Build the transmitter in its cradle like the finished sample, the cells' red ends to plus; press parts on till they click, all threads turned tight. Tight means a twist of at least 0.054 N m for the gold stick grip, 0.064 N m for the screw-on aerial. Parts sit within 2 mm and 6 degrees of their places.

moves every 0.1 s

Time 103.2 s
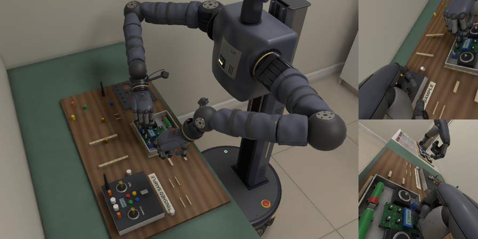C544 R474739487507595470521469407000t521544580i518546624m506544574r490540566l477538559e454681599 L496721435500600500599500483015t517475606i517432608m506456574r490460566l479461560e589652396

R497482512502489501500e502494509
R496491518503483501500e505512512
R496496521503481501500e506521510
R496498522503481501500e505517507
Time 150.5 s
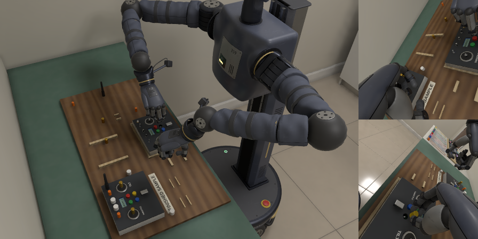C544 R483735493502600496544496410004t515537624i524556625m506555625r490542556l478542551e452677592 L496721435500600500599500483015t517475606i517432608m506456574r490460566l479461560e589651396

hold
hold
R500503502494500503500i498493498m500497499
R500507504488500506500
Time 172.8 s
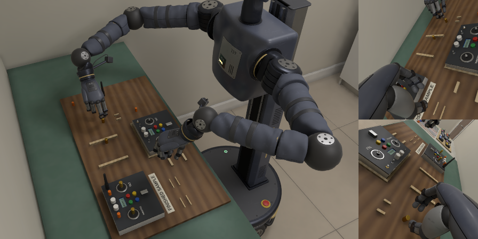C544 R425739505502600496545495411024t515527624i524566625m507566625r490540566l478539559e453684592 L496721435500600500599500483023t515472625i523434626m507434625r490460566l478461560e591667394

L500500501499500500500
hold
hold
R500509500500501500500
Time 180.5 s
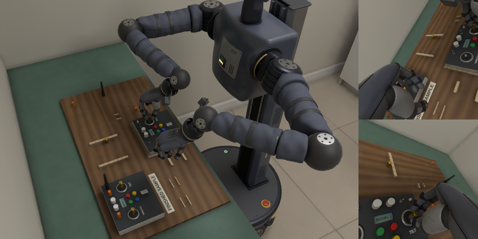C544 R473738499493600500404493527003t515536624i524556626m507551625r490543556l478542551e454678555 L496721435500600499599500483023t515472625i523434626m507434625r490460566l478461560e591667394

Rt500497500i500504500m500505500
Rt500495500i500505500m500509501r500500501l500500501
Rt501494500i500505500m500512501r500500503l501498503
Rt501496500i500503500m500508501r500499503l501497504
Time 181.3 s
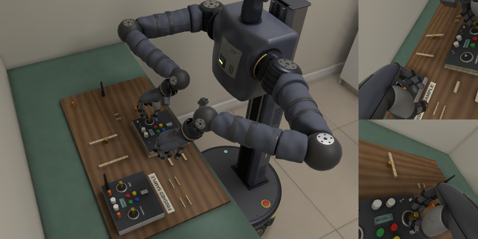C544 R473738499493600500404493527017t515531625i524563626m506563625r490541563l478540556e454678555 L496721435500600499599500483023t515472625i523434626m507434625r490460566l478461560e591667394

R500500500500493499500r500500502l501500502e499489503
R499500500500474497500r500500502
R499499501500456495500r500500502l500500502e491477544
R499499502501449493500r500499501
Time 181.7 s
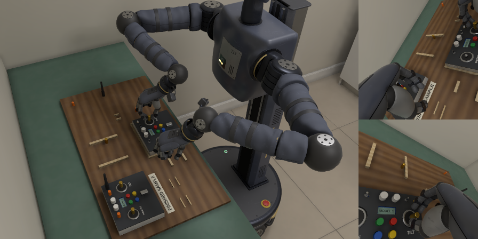C544 R473738499498600499400498491017t515531625i524563626m506563625r490541565l479540558e452672564 L496721435500600500599500483023t515472625i523434626m507434625r490460566l478461560e591667394

R499500502502448494500r500499501l500500501e497481557
R499500500503447495500
R499499499504448495500
R499499499504452496500l501499501
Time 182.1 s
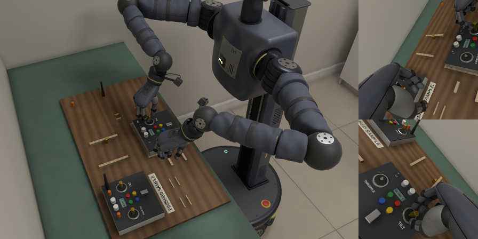C544 R473738499505600506436508424017t515531625i524563626m506563625r490540566l478540559e451665585 L496721435500600500599500483023t515472625i523434626m507434625r490460566l478461560e591667394

R499500499504455497500e504484517
R499499498504458498500
R500499498504461499500
R501500498504461500500
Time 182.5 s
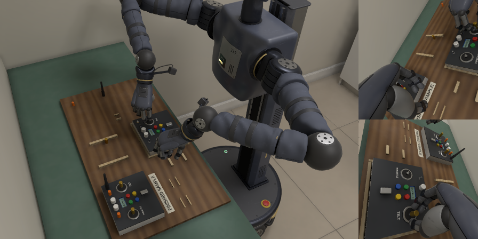C544 R473738499501599516494516401017t515531625i524563626m506563625r490540566l479539560e453659589 L496721435500600499599500483023t515472625i523434626m507434625r490460566l478461560e591667394

R501500499504460500500
R501500500504459501500e496521491
R501500500505455503500e495528487
R502501501505450504500
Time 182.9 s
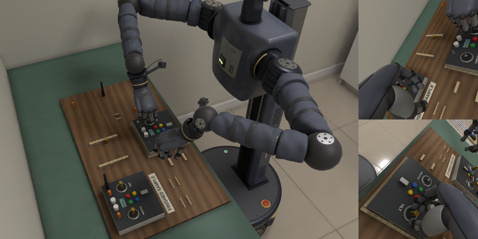C544 R473738499488597519553523418017t515531625i524563626m506563625r490540566l479539560e451666584 L496721435500600499599500483023t515472625i523434626m507434625r490460566l478461560e591667394

R503500500504448504500
R503500500504448505500e499503473
R501500502502448505500
R500500503500448503500e501499480
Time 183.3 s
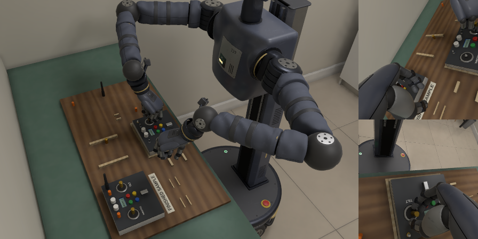C544 R473738499470595507593531480017t515531625i524563626m506563625r490540566l479539560e451669573 L496721435500600499599500483023t515472625i523434626m507434625r490460566l478461560e591667394

R500501503500448501500
R500500502500448500500
R499500502500448500500e502500483
R498500502500448500500t500501500i500498500
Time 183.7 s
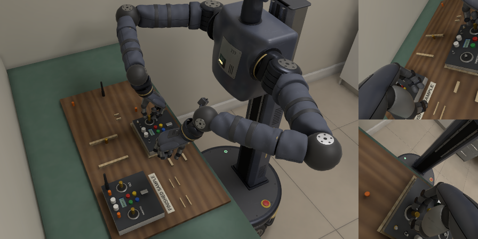C544 R473738499474595483580531551017t515531625i524563626m506563625r490540566l479539560e452669566 L496721435500600499599500483023t515472625i523434626m507434625r490460566l478461560e591667394

R498500502500448500500t500505500i500494500m500495500e502496488
R499500501500448500500
R499500501500461500500t499505500i500494500m500495500
R500500500501483500500t499505500i499494500m500495500
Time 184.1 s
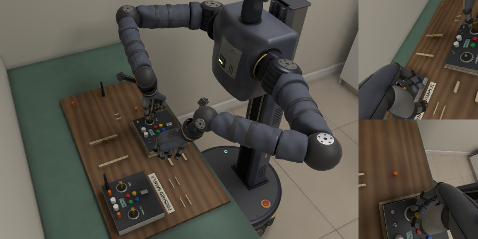C544 R473738499491595470527531591008t516535625i524557626m507559625r490540566l479539560e452668562 L496721435500600499599500483023t515472625i523434626m507434625r490460566l478461560e591667394

Rt499500500i500494500m499500500
R500500500500500500500t500504499i499498499m500498499
R500500499499514500500t500509497i499498498m500496498r500501498l500501498e500499501
R501500499499537500500t500510496m500496498r500500497l501500497
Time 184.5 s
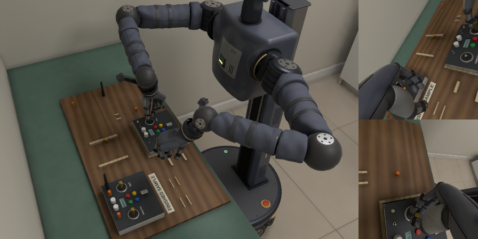C544 R473738499490595471531531590005t515536625i524554625m506559626r490540566l479539559e452668562 L496721435500600499599500483023t515472625i523434626m507434625r490460566l478461560e591667394

R502500499500551500500t500509497e499502507
R502500498500555500500i499497499m499494497r500500497l501500497
R501500497500555500500t500507498r500500497
R501500497500555500500m500494498r500500497l500500497e498500516
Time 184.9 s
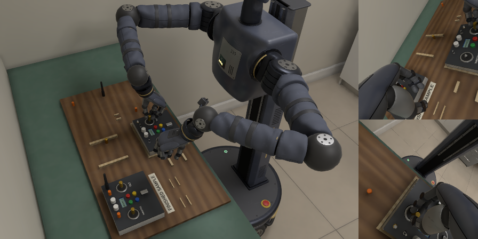C544 R473738499472595487586531541005t515537624i523554625m506559625r490540562l479539556e451669566 L496721435500600499599500483023t515472625i523434626m507434625r490460566l478461560e591668394

R500500498500555500500
R499500497500554500500t501508498r500500497l500500498
R498500498500554500500t501509497m500493497l500501498e500493518
R498500498499555501500t500510497i499496499r500501497
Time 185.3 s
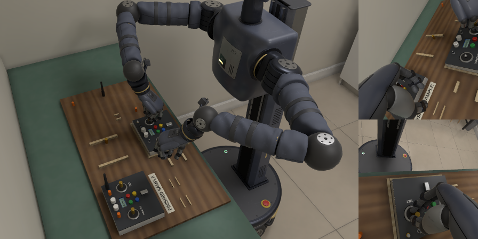C544 R473738499472595512588531465005t516537624i523554625m506559626r491540559l479539553e451668574 L496721435500600499599500483023t515472625i523434626m507434625r490460566l478461560e591668394

R497500498500555501500m499492496
R497500498500555500500i499496498l500501499e501488514
R497500499500554500500t500509497m499492497r499501499
R496500499500551501500t500510497l500501499e502484506
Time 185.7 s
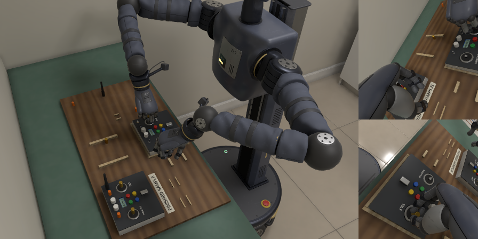C544 R473738499490595529534531411004t516537624i523554625m506559625r490541557l479541552e451663580 L496721435500600500599500483023t515472625i523434626m507434625r490460566l478461560e591667394

R496500500500550501500r499501499l500501499
R496500501500550500500r500501499e500502503
R496500502500551500500r500502499e499508501
R497500502501553500500t499507497i500497499m500494497e499503494
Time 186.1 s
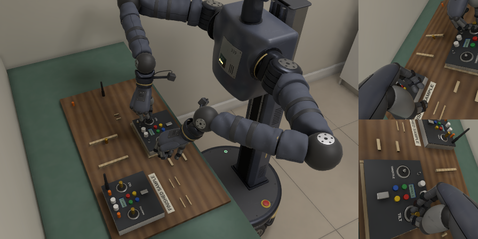C544 R473738499512595528464531412004t516537624i523554625m505558625r490542556l478542551e452662581 L496721435500600500599500483023t515472625i523434626m507434625r490460566l478461560e591667394

R497500501501555500500t498507498i500498500m501495498
R498500501501555500500e500498482
R499500502500555500500
R500500503500555500500t500508497
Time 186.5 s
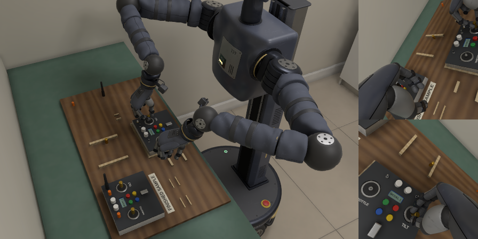C544 R473738499529595510411531467005t514536625i524554625m507559626r490543556l478542551e451662575 L496721435500600500599500483023t515472625i523434626m507434625r490460566l478461560e591667394

R500500503500555500500m499494497e501503478
R501501503500555499500i499499499
R502500502500555499500e501504482
R502500502500555499500t502509497e503497481
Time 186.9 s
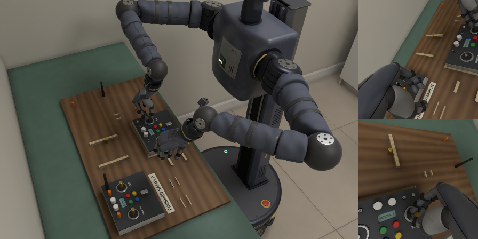C544 R473738499529595488412531535005t514536624i523553625m506559625r490543556l478542551e452664567 L496721435500600499599500483023t515472625i523434626m507434625r490460566l478461560e591667394

R502500502500548500500t502508498i500499500
R501500501501527500500
R500500500t501508498
R500500500500501500500
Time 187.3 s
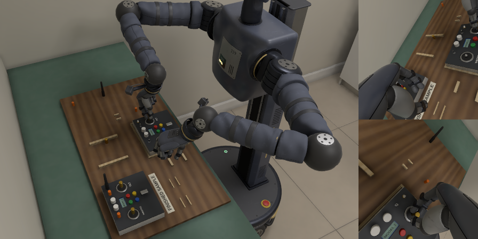C544 R473738499518595476443530576005t515536624i524554625m506559625r490543556l478542551e452663563 L496721435500600499599500483023t515472625i523434626m507434625r490460566l478461560e591668394

hold
hold
Rt501505499i500499500m500496499
Rt500501500i500499500m500499500
Rt500499500i500501500m500501500
